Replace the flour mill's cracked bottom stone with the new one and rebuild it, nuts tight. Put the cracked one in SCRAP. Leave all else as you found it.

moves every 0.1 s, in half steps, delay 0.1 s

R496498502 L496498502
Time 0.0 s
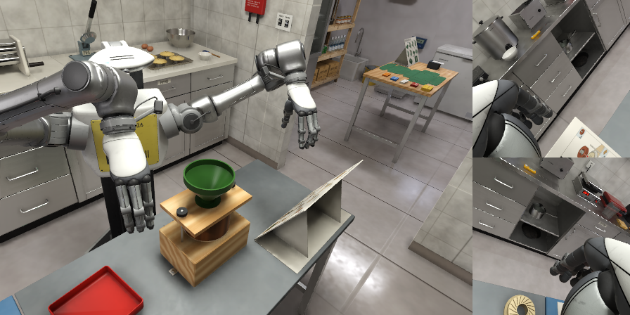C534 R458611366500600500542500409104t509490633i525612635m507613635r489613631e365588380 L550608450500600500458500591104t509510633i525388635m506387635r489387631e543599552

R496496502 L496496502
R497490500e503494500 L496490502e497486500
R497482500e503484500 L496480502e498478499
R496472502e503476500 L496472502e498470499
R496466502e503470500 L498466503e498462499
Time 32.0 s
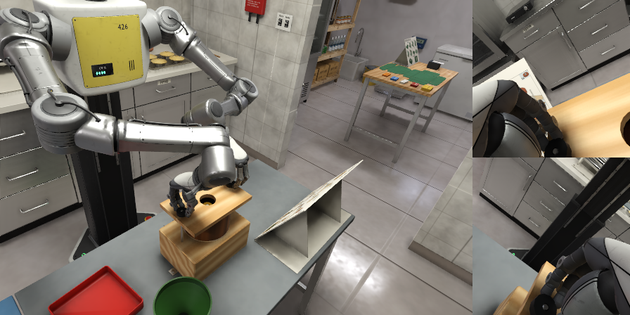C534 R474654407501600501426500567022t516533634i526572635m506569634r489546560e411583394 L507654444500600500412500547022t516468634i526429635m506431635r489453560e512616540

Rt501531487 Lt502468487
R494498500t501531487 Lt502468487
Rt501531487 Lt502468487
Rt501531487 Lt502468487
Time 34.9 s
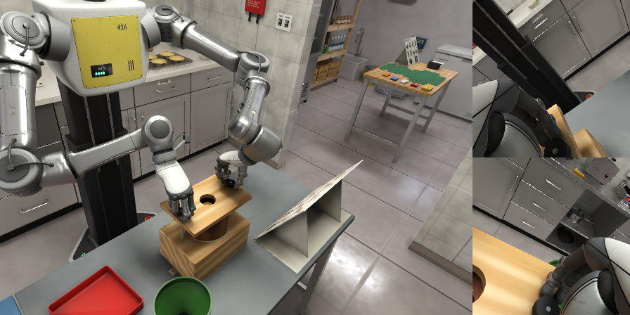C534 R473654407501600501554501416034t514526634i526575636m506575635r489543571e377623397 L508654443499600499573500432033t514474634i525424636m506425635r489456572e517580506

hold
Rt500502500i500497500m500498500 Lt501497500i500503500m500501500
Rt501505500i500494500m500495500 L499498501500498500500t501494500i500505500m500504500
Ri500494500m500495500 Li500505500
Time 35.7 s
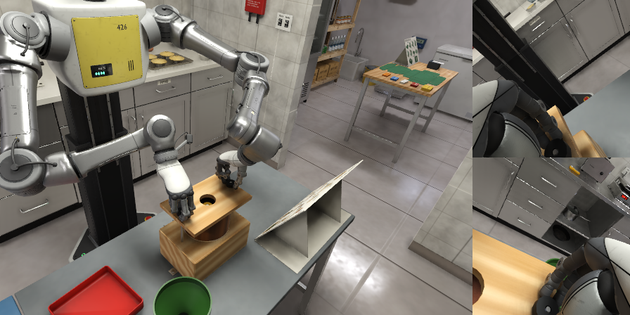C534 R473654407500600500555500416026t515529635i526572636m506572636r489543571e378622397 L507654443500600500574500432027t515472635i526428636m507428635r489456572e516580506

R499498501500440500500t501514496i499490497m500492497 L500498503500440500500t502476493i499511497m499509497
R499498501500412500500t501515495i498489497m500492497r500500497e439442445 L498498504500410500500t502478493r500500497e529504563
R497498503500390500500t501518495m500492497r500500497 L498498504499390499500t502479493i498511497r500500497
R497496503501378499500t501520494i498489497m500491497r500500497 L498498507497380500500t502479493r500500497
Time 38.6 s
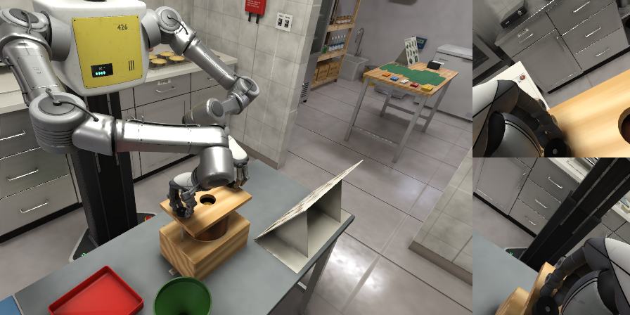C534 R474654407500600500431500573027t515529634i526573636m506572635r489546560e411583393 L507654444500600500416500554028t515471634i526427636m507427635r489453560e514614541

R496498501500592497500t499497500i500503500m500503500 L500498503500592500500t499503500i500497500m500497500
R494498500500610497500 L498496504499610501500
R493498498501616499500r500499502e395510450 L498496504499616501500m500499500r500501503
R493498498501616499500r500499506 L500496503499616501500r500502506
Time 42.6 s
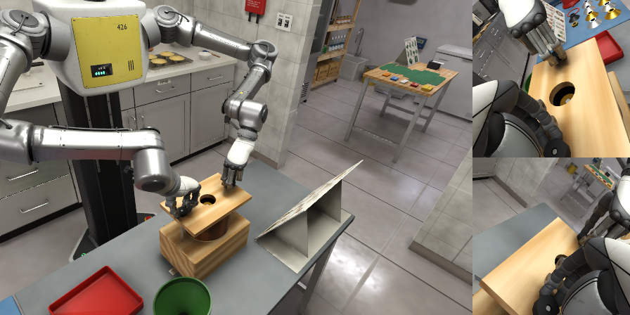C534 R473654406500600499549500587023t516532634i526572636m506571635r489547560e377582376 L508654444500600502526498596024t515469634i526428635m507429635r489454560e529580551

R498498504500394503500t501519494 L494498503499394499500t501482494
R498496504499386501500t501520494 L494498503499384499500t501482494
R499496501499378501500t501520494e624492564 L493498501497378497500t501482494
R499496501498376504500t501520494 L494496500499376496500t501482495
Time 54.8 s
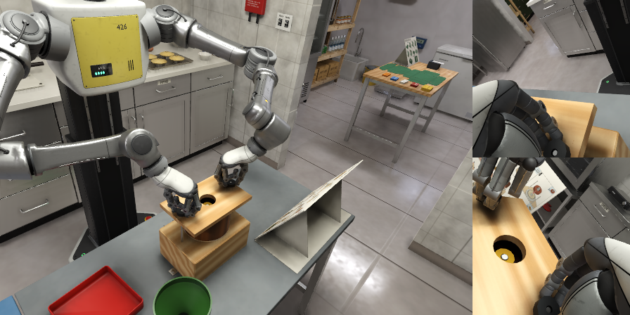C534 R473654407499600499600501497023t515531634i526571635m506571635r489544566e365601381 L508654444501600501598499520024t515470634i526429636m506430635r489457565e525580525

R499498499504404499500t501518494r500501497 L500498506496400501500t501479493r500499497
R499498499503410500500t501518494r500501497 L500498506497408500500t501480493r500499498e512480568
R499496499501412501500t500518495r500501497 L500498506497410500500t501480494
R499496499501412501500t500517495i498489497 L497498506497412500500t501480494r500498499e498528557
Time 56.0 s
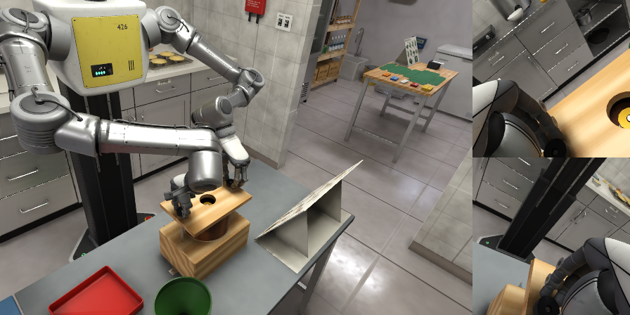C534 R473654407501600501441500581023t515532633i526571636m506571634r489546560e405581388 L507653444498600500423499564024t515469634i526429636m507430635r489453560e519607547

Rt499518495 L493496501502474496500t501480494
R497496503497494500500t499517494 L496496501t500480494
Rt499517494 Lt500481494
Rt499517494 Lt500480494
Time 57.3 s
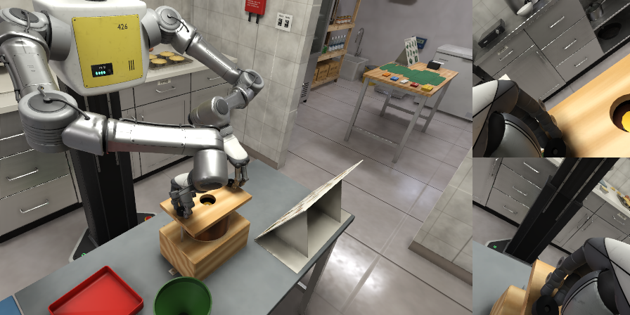C534 R474653407500600499451501587029t515528634i526574636m506574635r489546560e406581389 L507653444501600501431500573030t515472634i525426636m506426636r489453560e519607547

R494496497501618499500t500499500i500501500m501499500r500498504e394502449 L500496503499616501500i500499500r500502505
R493498498503614497500m501500500r500499506 L501494501497612503500r500503507
R494498500502602496500t500499501r500499506 L503494500498602504500i500501499r500502507
R496498501502590496500r500499506e427484475 L503494500498590504500r500501504
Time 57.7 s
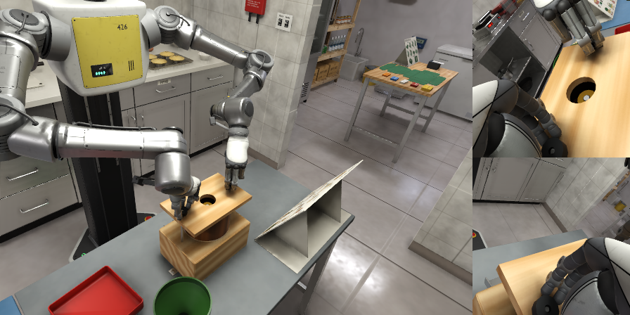C534 R473654406498600499530502595032t515527634i526576636m506575635r489545564e385580378 L507654444501600502507498600034t515474634i526423636m506424636r489455565e527588554

R496500501500586497500r500499505 L503494500499582501500r500500503
R496498504500586497500e444508490 L503494500499584501500e499486443
R496498507502586496500 L497496500500588503500r500500502
R497498508502592496500e449584513 L494496500503594503500
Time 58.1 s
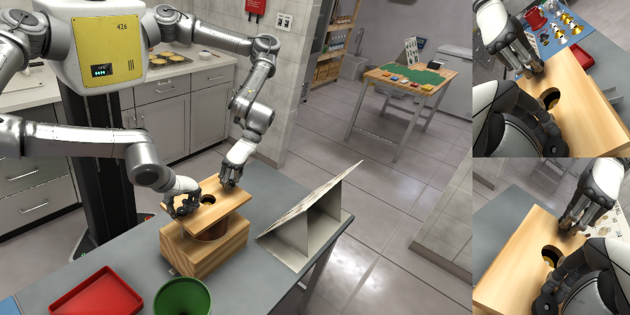C534 R473654406498600499581502558034t514526634i526576636m507575635r489544571e372578374 L508654444502600500564499577034t515474634i526424635m506424636r489456570e530574545

R497498506500602497500 L496496498501604501500
R498500504497612497500 L497496497501612501500
R500500503497618497500 L496496498503618500500
R501498504497620497500 L496496498504620499500e453500374
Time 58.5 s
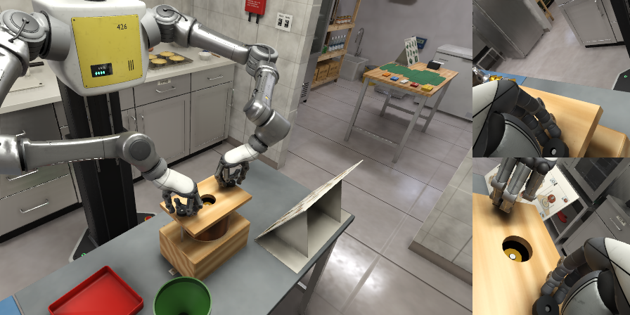C534 R473653407498600501599502490034t515526634i526576636m507575635r489544571e364597379 L508653444500600498599500514033t515474634i526424635m506424636r489456571e526579528

R500498506496620498500e579578560 L497496500504620499500
R500496506496604501500 L496496501504602499500
R500498506496560501500 L496496501504558499500
L497498503503520497500
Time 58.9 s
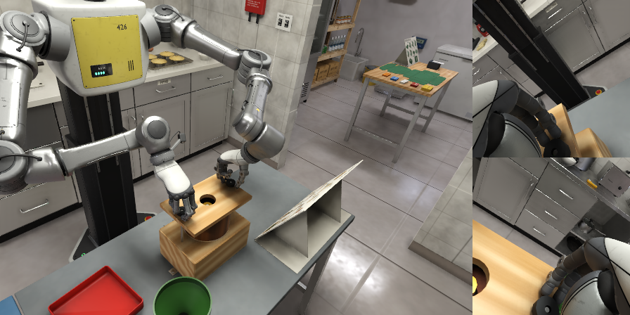C534 R473653407501600502560501420034t515526634i526576636m507575635r489544571e376614390 L508653443499600499578500437033t515474634i526424635m506424636r489456571e518579507

hold
hold
Rt501504500i500496500m500498500 Lt500498500i500501500m500503499
R499498501500498500500t501506500i500494500m500495500 L499498501500498500500t501496500i500503500m500506499
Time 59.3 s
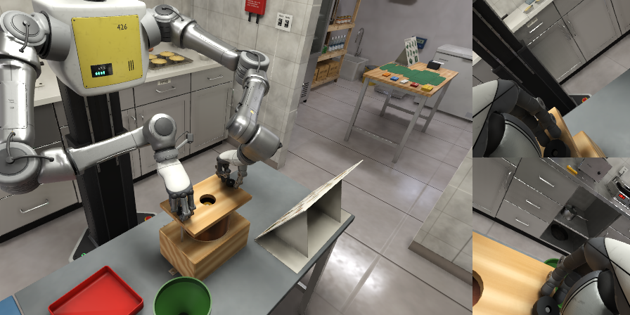C534 R473653407500600500553500415034t515526634i526576636m507575635r489544571e379615392 L508653443500600500572500430033t515474634i526424635m506424636r489456571e516579505

Ri500494500 Li500503500m500505500
R499498501500498500500t500501500m500499500 L498498504500498500500t501497500i500503500m500504500
R497498503500494500500t501508498i499495499m500497499 L497498503500494500500t500501500i500503500m500499500
R497498503500488500500t502517495i498492497m500494497r500500497 L499498501500488500500i500503501
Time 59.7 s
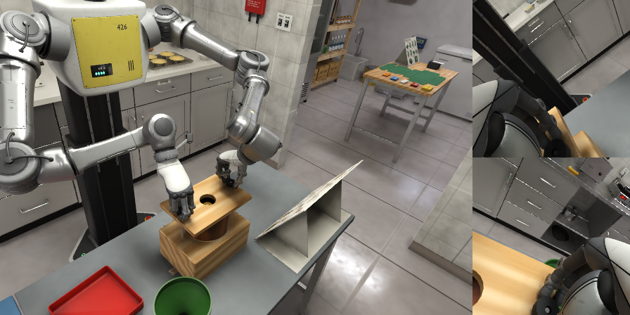C534 R473653407500600500554500416027t515529635i526572636m507573636r489544571e379615392 L508653443500600500573500431027t515471634i526427635m506429636r489456571e516579505

R499498501500466500500t502523493i498489496m500490496 L500498503500466500500t500501500i500501500
R499498501500440500500t502521493i498488496r500500497e457462463 L500498503500440500500t501492499i499502499m500505499e517500533
R499498501500412500500t502521493i499488497r500500497 L498498504499412499500t501486497i499505498m500508498r500500497
R497498500500390500500t502521493r500500497 L498498504497390500500t502482495i499508498m500510497
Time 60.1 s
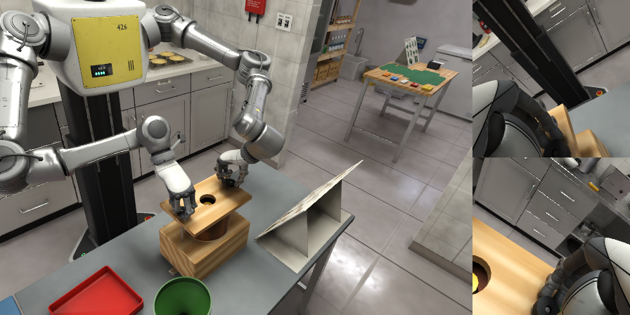C534 R473653407500600500572500431024t515531634i525571635m507572635r489544568e374611388 L508653443500600501587500451027t515471634i526428635m506428635r489456571e519579510

R497498500501378499500t502521493r500500497e452402446 L500498506499380501500t501481494i499509497r500500497e539500609
R497498503503378500500t502521494r500501497 L500498506497380503500t502480494m500509497r500500497
R497498500504390499500t502521494r500501497 L500498506497390503500t501480494r500500497
R497498500504406499500t502521494r500501497 L500498506497404500500t501481494m500509496r500500497e518484580
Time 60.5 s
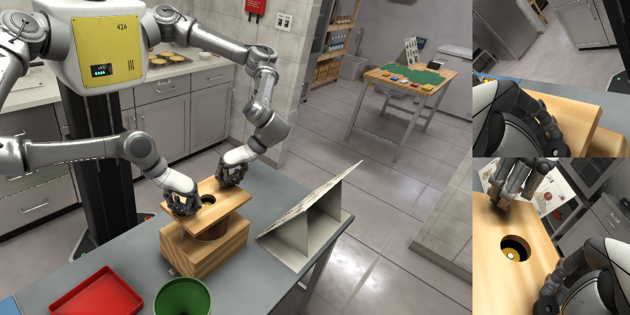C534 R473654407499600498600502507024t515531634i526571636m507572635r489544564e365592377 L508653444501600501595499531024t515469634i526429635m507430635r489456567e527578531

R499498499503414500500t502521494e553424492 L500498506497412500500t501481494i498509498r500499497
R499498499501416501500t502521493r500501498 L498498504497414500500t501482494m499510496r500499497
R500498500501414501500t501521493i498487496e558518517 L497498506497414500500t501482494r500499497e501520557
R499498501501412501500t501520493r500501499 L496498504497414500500t501483495
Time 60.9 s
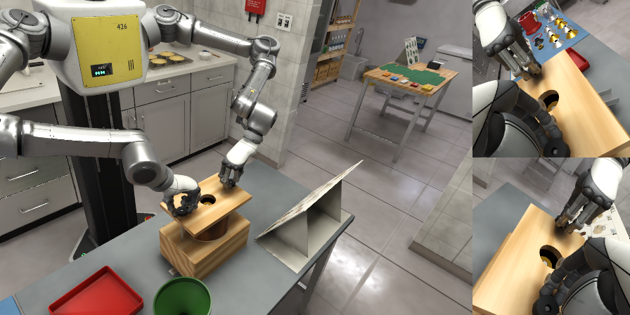C534 R473653406500600499575501567024t515532634i526572636m507572635r489545561e373576374 L508653444500600502556498583024t516468633i526428635m507429635r489455563e530574546

R499498501501404501500t501520494 L494498503497408500500t501483495i498511497m500511496r500499498
R500498503501398501500t501520494 L494498503497400497500t501483495
R500496503500390503500t501520494 L494496503497390497500t501482494r499499499
R498494504500382503500t501521494e621490559 L496494501499380499500t501482494
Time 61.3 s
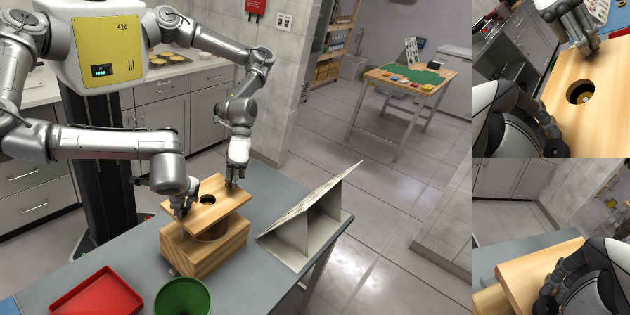C534 R473653406501600500516500599024t515531634i527571636m507572635r489546560e388582380 L507653444499600501493499600023t516468634i526428635m506429635r489454560e526589554

R498492504499378501500t501521494e623478563 L497494500499376499500t500482494r500499500
R500490503499382501500t501521494e603480562 L496494498500382497500t500482495
R499492501498420504500t502521493e567488547 L494494500502422496500t500482494i499510497
Rt502521493 L494496500503468494500t500482494
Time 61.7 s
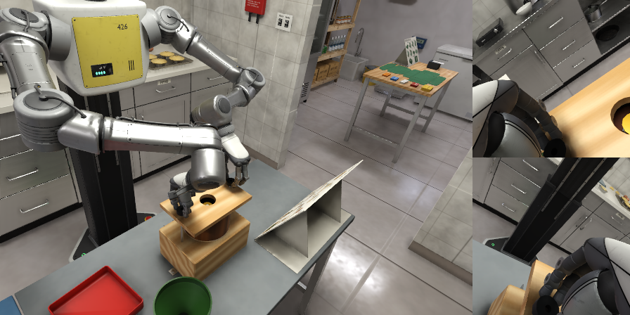C534 R474653407502600501436500577024t515531634i527571636m507572635r489546560e409579390 L507652444498600499419499559023t515469634i526428635m506429635r489453560e518608544

R496496501497494503500t502521493 Lt500482494
R497498503t502521494 Lt499487497i499506499m500507498
Rt502521494 Lt499488497
Rt502521493 L499498501500500500500t499488497
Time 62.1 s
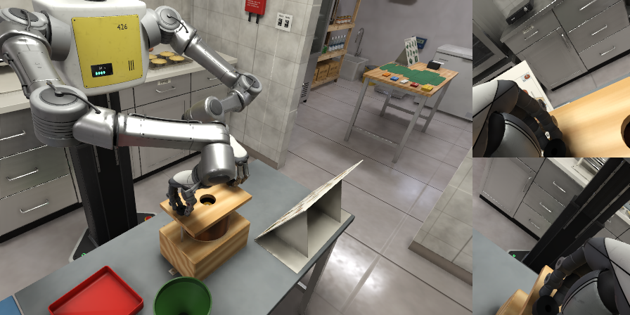C534 R474652407500600500426500567024t515531634i527571636m507572635r489546560e412578393 L507652444500600500412500547024t515469634i526429635m506429635r489453560e516610539

R496498501t502521493 Lt499488497
Rt502521493 Lt499488497
Rt502521493 Lt499487496
Rt502521493 Lt499487496
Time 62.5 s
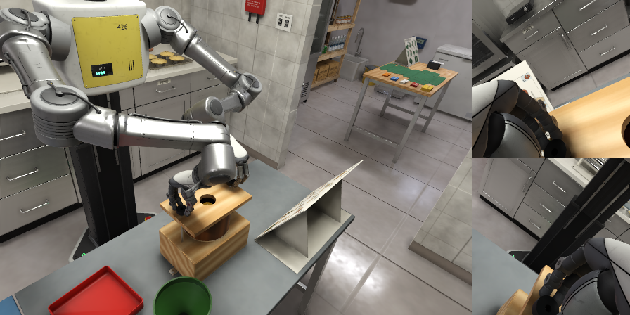C534 R474652407500600500426500567024t515531634i527571636m507572635r489546560e412578393 L507652444500600500412500547024t515469634i526429635m506429635r489453560e516611539

Rt502521493 Lt499487496
Rt502521493 Lt499488497
Rt502521493 L496496501t499488497
R496494501t502521493 L496494501t499488497
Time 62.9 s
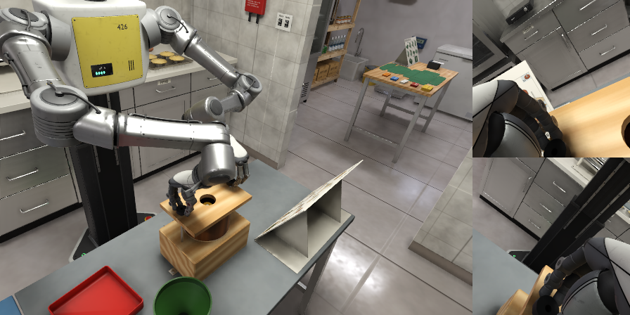C534 R474652407500600500426500567024t515531634i527571636m507572635r489546560e412578393 L507652444500600500412500547024t515469634i526429635m506429635r489453560e516611539

R496480501t502521493 L497480500t499488497
R496456501t502521493 L499456501t499488497
R493444498t502521493 L500442506t499488497
R488454490500506500500t502521493 L507446513500504500500t499487497
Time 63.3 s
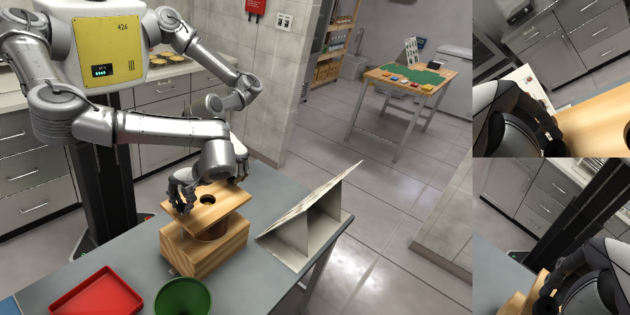C534 R473648407500600500426500567024t515531634i527571636m507572635r489546560e412576392 L507648444500600500412500547024t515469634i526429635m506430635r489453560e517609539

R474480475500514500500t502521493 L519472520500506500500t499487497
R457512461500522500500t502521493 L534512534500510500500t499487497
R442542456501534499500t502521493e439520464 L543554542500514500500t499487496
R429568460501546499500t502521493 L547586547500522500500t499486496
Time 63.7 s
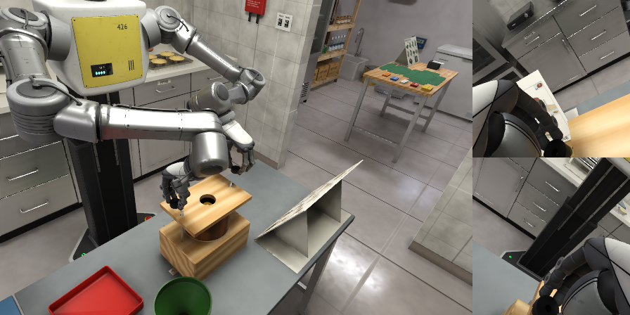C534 R469644402500600499432500574024t515531634i527571636m507572635r489546560e405574387 L511643448500600500414500551024t515469634i526429635m506430635r489453560e519606545

R424584472500554500500t502521493 L544608547500526500500t499484496i498507498m501508497e493510583
R423594488500560500500t502521493 L538620544500528500500t499482495i498509497m500509496e489514573
R428598502501564499500t502521493 L534624539499530499500t499481494m500510496e483520558
R432602515501566499500t502521493 L530626535497532500500t499481494e479526545
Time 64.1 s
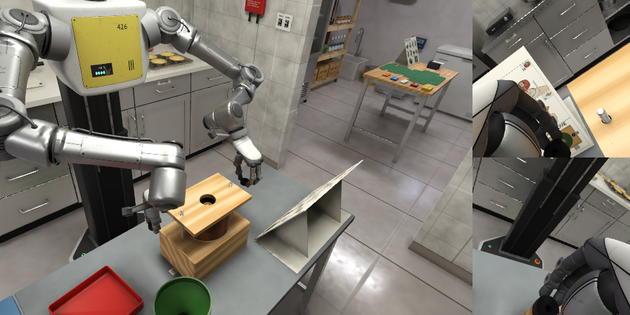C534 R454661396500600499464501593024t515531634i527571636m507572635r489546560e385582379 L521664457500600501424499565024t515469634i525429635m507430635r489453560e518608562

R438602525501566499500t502521493 L526628530497530500500t499481494e477532528
R445604535501564499500t502521493 L522632526497526500500t499481494e474540511
R452604540501560499500t502521493 L516624520497522500500t499481494
R458608543501554499500t502521493i497487496 L511610514499518499500t499481494
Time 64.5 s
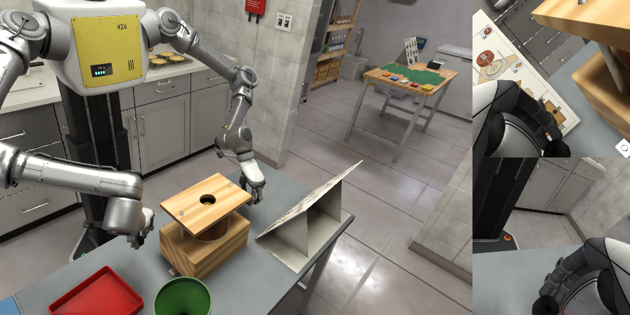C534 R441683400499600500511500599024t515531634i527571636m507572635r489546560e365592377 L527691463500600501440499580023t515469634i525429635m506430635r489453560e514614568

R468604539500546497500t502521493e460556522 L505586509499512499500t499481494
R479592528500534497500t502521493 L500554503t499481494
R488570517499522499500t502521493 L497530503t499481494
R495548510t502521493 L499520501t498484495i499507498m500508497
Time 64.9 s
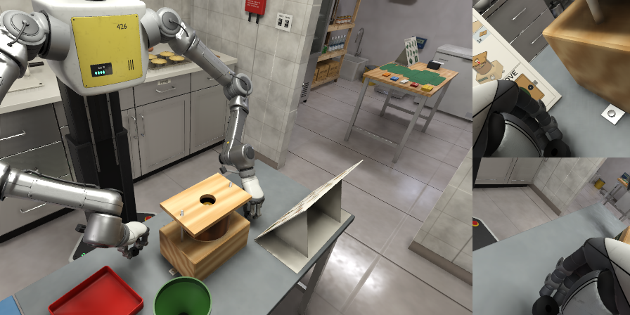C534 R435704407499600501543500590024t515531634i526571636m507572635r489546560e356603381 L529709465500600500447500585023t515469634i525429635m506430635r489453560e509621567

R498528504t502521493 L499514501t498488497i499505499m500506498
R500520503t502521493 L497506500t498488497
R500514503t502521493 Lt498487497
Rt502521493 Lt498487496
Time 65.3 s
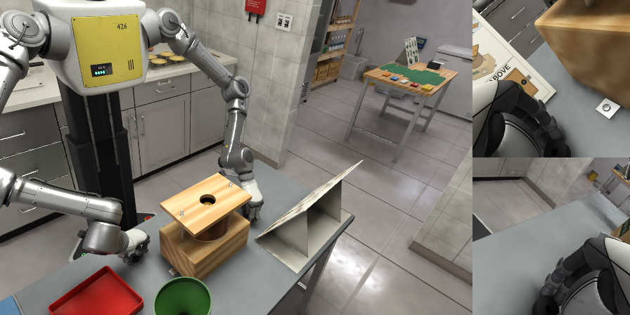C534 R434712408499600501547500588024t515531634i526571636m507572635r489546560e356609384 L529712465500600500447500585024t515469634i526429635m506430635r489453560e507623566

Rt502521493 Lt497487496
Rt502521493 Lt497487496i499506498
Rt502521493 Lt497488496m500507497
Rt502521493 Lt497488496
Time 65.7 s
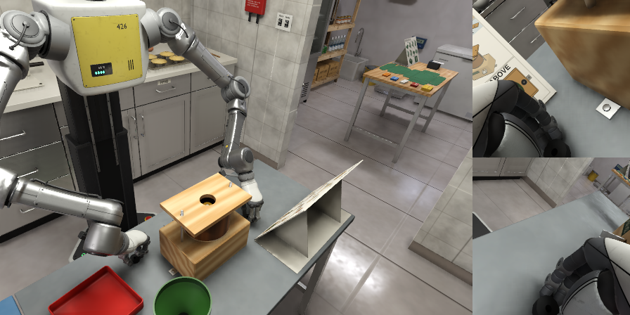C534 R434713408499600500547500588024t515531634i526571636m507572635r489546560e356609384 L529712465500600500447500585024t515469634i525429635m506429635r489453560e507623566

Rt502521493 Lt497487497
R500498500t502521493 Lt497487497
Rt501521493 Lt497487497m500506498
Rt501521493 Lt497487497
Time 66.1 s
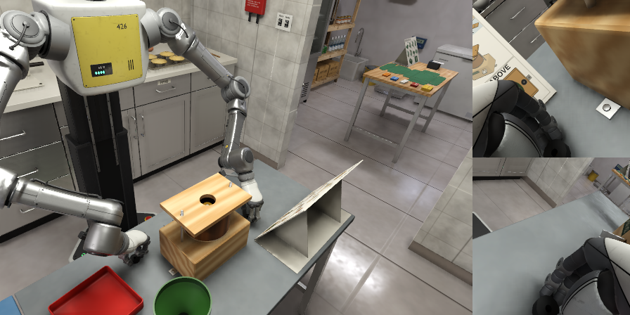C534 R434713408499600500547500588024t515531634i526571636m507572635r489546560e357609384 L529712465500600500447500585024t515470634i525429635m506430635r489453560e507623566

Rt501521493 Lt497487496
Rt501521493 Lt497487496
Rt501517495i498490497m500493498 Lt497489497i500504499m500505498
Rt500506498i499496499m500497499 Lt499496499i500502499m500502499
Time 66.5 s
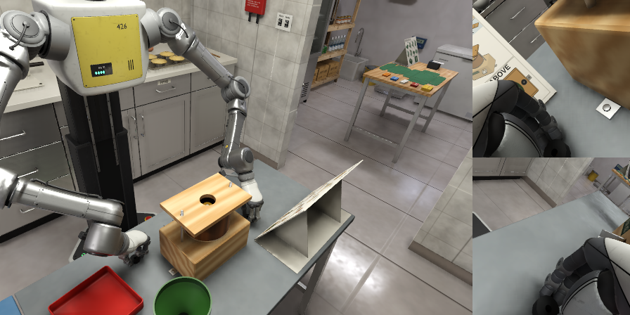C534 R435713408499600500547500588024t515531634i526571636m507572635r489546560e357609384 L529712465500600500447500585024t515470634i525429635m506430635r489453560e507623566

Rt500499500i500501500m500501500 Lt500501500i499500500m500499500
Li499499500
R499498501i500501500m500501500 Lt500501500
R499486501t500500499i500501500m500501500 L499486501i500499500m500499500
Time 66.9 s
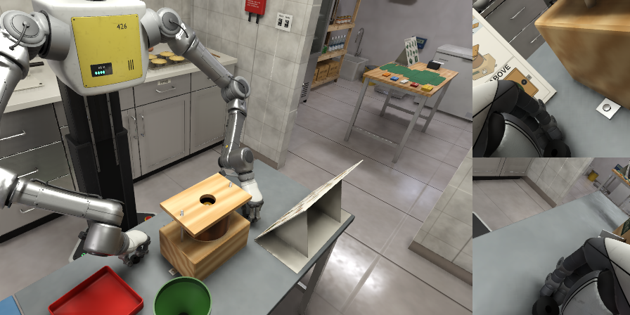C534 R435713408499600500547500588028t515529634i526573636m507573635r489546560e357609384 L529712465500600500447500585027t515472634i525428635m506428635r489453560e507623566

R499470501t500498500i500503500m500503500 L499470501t500502500i500497500m500497500
R499460501t499496500i500504500m500504500 L499458501t499507500i500493500m500492500r500501503
R497454503r500499501 L499452501t498509500i500490500m500490500r500501505
R499434501i500501500m500501500r500498505e488458478 L497432500500498500500t498511500i500489500m500489500r500501506e531458507
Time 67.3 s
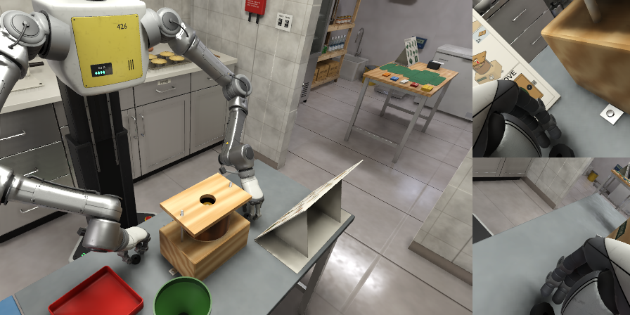C534 R435708408499600500547500588033t515527634i526576636m507576635r489546560e355606382 L529708465500600500447500585034t515474634i525424635m506425635r489453561e509621567

R499412499500502500500m500499500r500499506e484444474 L496408498500496500500t498511500i500488500m500489500r500501506
R497392497500506500500r500499506e477432472 L492386497501494501500t498510500i500490500m500490500r500501505
R496378496501506499500r500499506e472426474 L485372492501492501500r500502504
R492372488501506499500r500499505 L475368485501490501500
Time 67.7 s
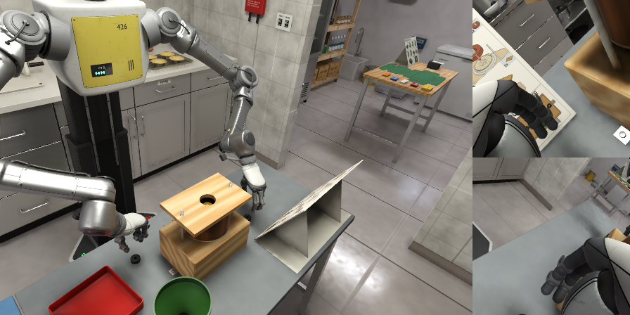C534 R434691408500600500549500587036t514525634i526577636m507576635r489545566e351595377 L528690465500600500445501583062t512488634i525409635m506410635r489455569e515611570

R489374480501508501500 L465370481501490501500
R487382469501508501500 L453376470501490501500r500500501
R484394460 L440384463501488501500e521470447
R487416469500502500500 L426398454500488500500e516480424
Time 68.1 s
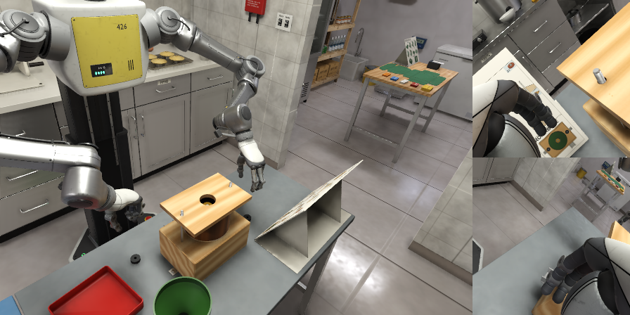C534 R433665404500600500553500585035t514525634i526577636m507576635r489544571e342579373 L521663460500600499439500579067t512491634i525407635m506408635r489457571e521601568

R492440483501502501500 L412412445501488499500
R497466491501502501500 L400434438503488500500
L393452433501490501500
L392476432501492501500e471528370
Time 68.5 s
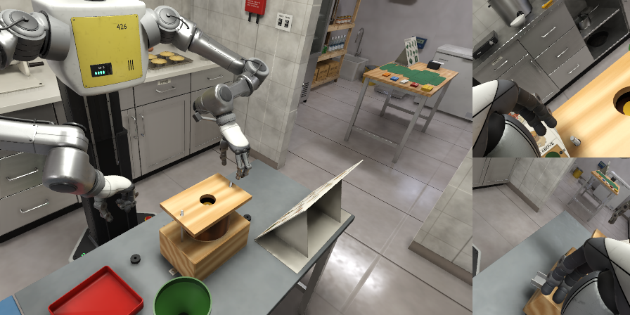C534 R431652399500600500555500584035t514525634i526577636m507576635r489544571e338570373 L504645449500600499432501573068t512491634i525407635m506408635r489456571e522600551

L394498435501492499500e461530377
L418524451501494499500e459532410
L446544469500496500500e465534448
L475552488e476530484
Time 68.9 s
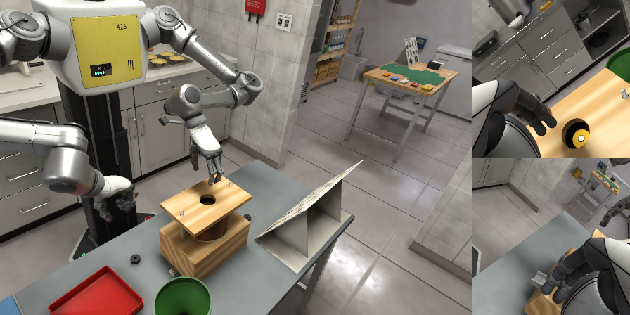C534 R431652398500600500555500584035t514525634i526577636m507576635r489544571e338570373 L484644436500600500428500569068t512491634i525407635m506408635r489456571e515606527

L492548500e486524502
L501542504e491518508
L501536504
L500522503
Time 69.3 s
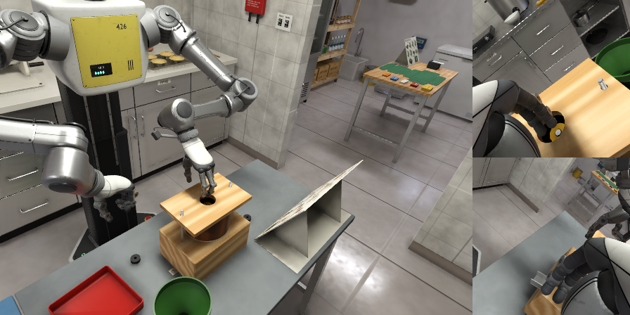C534 R431652399500600500555500584035t514525634i526577636m507576635r489544571e338570373 L481655434500600500427500568068t512491634i525407635m506408635r489456571e511612526

hold
hold
hold
L500498503
hold
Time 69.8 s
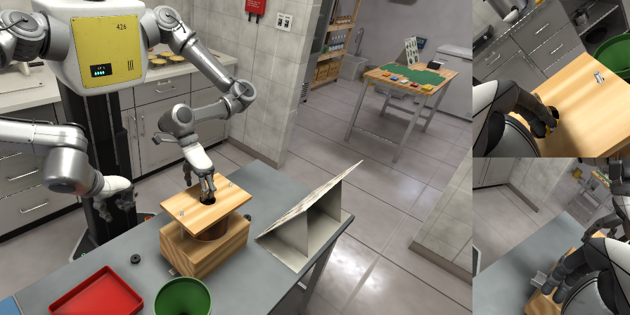C534 R431652398500600500555500584035t514525634i526577636m507576635r489544571e338570373 L481658434500600500427500569068t512491634i525407635m506408635r489456571e511613526

hold
R500498506
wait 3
Lt501497500i500504500m500503500
Lt501495500i500506500m500505500
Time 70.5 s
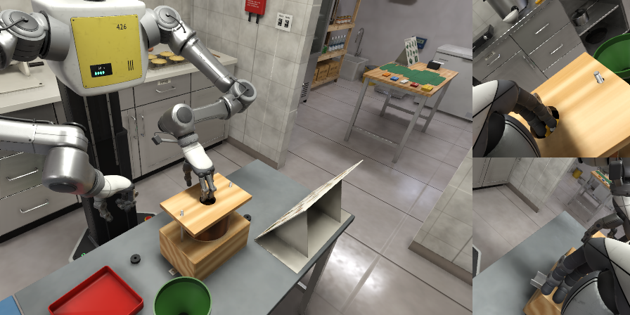C534 R431652399500600500555500584035t514525634i526577636m507576635r489544571e338570373 L481658434500600500427500569068t512491634i525407635m506408635r489456571e511613526

Lt501495500i500506500
Lt501495500i500505500m500505500
Lt501496500i500505500m500505500
Lt501496500i500505500m500505500
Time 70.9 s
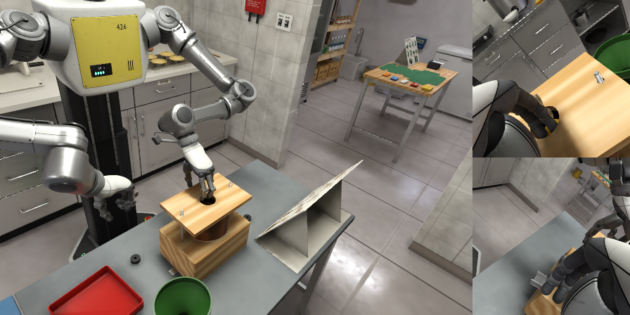C534 R431652399500600500555500584035t514525634i526577636m507576635r489544571e338570373 L481658434500600500427500568056t513486634i525414635m506413635r489456571e511613526

Lt500501500i500504500m500505500
Lt500494499i500502500m500503499
Lt502475496i499511499m500510497r500500497
Lt504457488i498519496m500518494
Lt505453484i498523495m500521493r500500497
